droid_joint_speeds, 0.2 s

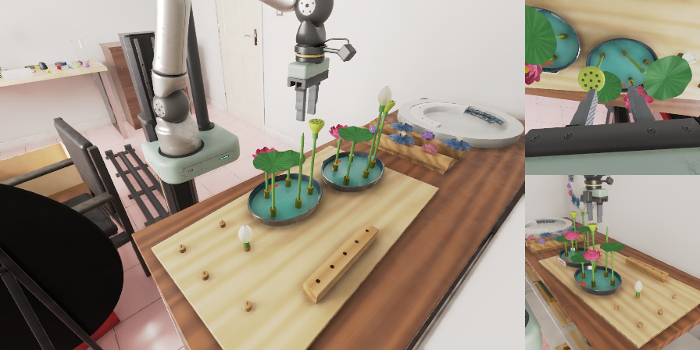R joints -22 13 0 97 0 69 8, 478 178 295, 0 0 -100, 24 -97 0, 43. Torso joints 496. Camera 894 -285 532, -65 50 -56, 62 78 -3

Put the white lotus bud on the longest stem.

[0.31, -0.26, -0.15, 0.42, 0.02, -0.16, -0.47, 0.57, 0.000]
